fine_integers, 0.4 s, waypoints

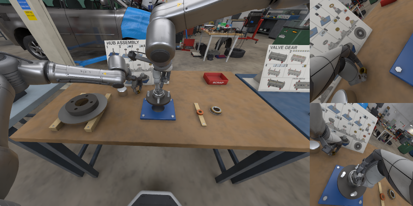R 549 -1 146, 2 6 -100, 97 -26 0, 15, tips 16 33 134, 26 60 136, 7 67 135, -11 43 71. L 695 133 15, 0 0 -100, -91 42 0, 9, tips 16 -34 133, 17 -71 135, 7 -47 76, -11 -44 67. Base. Camera 139 4 415, 74 2 -67, 3 -100 0
54921,-112,14572,-24615,-18908,-742,1489,1562,3253,13381,2621,5991,13576,705,6733,13489,-1081,4325,7086,69477,13335,1539,16890,-26474,-9,880,1593,-3374,13257,1705,-7083,13467,660,-4664,7565,-1056,-4411,6716,0,0,0

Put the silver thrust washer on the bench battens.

54854,-130,14420,-24608,-18916,-695,0,1569,4195,13078,2426,5422,13348,704,6365,13358,-1080,4328,6560,69464,13387,2915,16897,-26479,-41,1475,1447,-2784,13429,1625,-7419,13559,672,-4682,7545,-1056,-4379,6864,-3,-2,1
